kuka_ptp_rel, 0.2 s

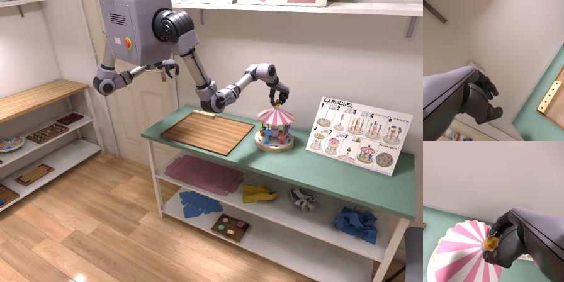R joints 12 13 96 5 -73 13, 544 -374 252, -1 -1 -100, 98 -21 -1, 35, tips 15 21 124, 23 71 125, 5 72 125, -11 40 64, -27 38 58. L joints -28 10 136 0 -50 0, 382 304 305, 36 12 -93, -93 13 -35, 25, tips 15 -27 124, 22 -67 125, 5 -67 125, -11 -40 66, -27 -37 59. Torso joints 730. Base. Camera -674 -1148 885, 58 62 -52, 71 -70 -4

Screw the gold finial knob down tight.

R: PTP_REL {A1 1.21, A2 7.13, A3 -1.19, A4 21.92, A5 -0.23, A6 -23.43}
R: GRIP(35.1)
L: PTP_REL {A1 0.00, A2 0.15, A3 -0.01, A4 0.00, A5 0.01, A6 0.13}
L: GRIP(24.9)
